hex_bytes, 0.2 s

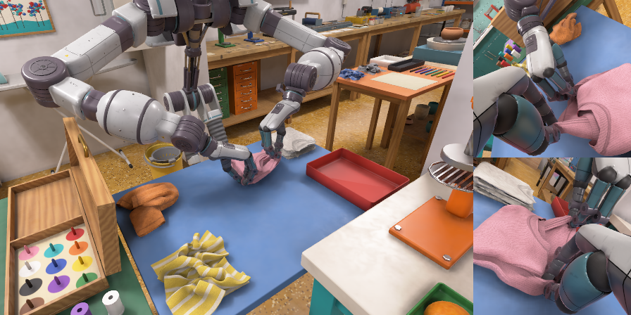R -9 564 800, 17 98 3, 97 -17 16, 0, tips 23 53 151, 34 70 154, 7 67 152. L 109 488 839, 10 99 -14, 79 1 61, 0, tips 22 -53 151, 25 -72 155, 6 -65 152. Base. Camera 585, -2 51 86, 100 5 0

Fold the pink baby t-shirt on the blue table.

7E980E76F8007F07B3FFF8008008008008008008008008007FD7F37E38017E3801FFF800800800800800800800800800800800800
